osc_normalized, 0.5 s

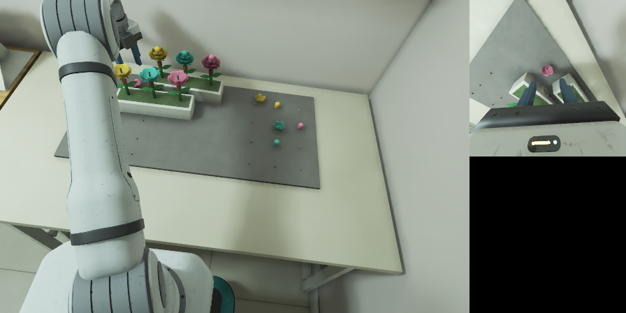R 713 210 99, -9 -12 -99, 82 -58 0, 47. Base. Camera 13 -130 738, 54 -2 -84, 9 -99 8

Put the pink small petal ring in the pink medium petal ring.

[0.000, 0.000, -0.158, 0.001, -0.007, 0.002, 0.20, 0.000, 0.000, 0.000]
